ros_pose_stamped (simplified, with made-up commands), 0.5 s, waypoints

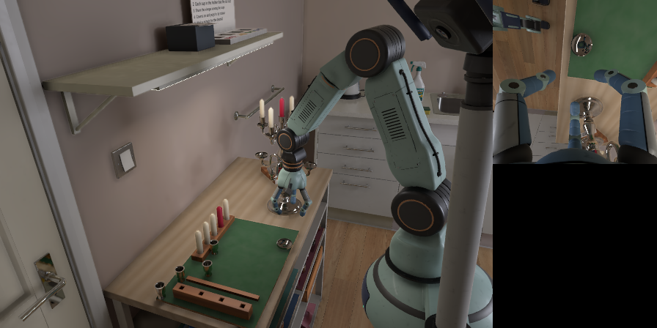R 353 -144 135, 1 -3 -100, 94 -35 2, 68, tips 0 -42 146, 36 21 147, -36 21 146. Base. Camera 82 816 775, 37 -82 -43, -92 -39 -4
pose: {position: {x: 0.3528, y: -0.1438, z: 0.1347}, orientation: {x: 0.822, y: 0.570, z: -0.003, w: 0.017}}
gripper: {position: 0.0676}
thumb: {thumb_x: 0.0000, thumb_y: -0.0417, thumb_z: 0.1464}
index: {index_x: 0.0361, index_y: 0.0210, index_z: 0.1467}
middle: {middle_x: -0.0363, middle_y: 0.0210, middle_z: 0.1464}
base: {forward: 0.0000, left: 0.0000, turn_left: 0.000}

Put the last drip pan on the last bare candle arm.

pose: {position: {x: 0.3614, y: -0.0992, z: 0.0421}, orientation: {x: 0.795, y: 0.606, z: -0.002, w: -0.002}}
gripper: {position: 0.0681}
thumb: {thumb_x: 0.0000, thumb_y: -0.0419, thumb_z: 0.1464}
index: {index_x: 0.0363, index_y: 0.0214, index_z: 0.1468}
middle: {middle_x: -0.0366, middle_y: 0.0212, middle_z: 0.1464}
base: {forward: 0.0000, left: -0.0001, turn_left: 0.000}
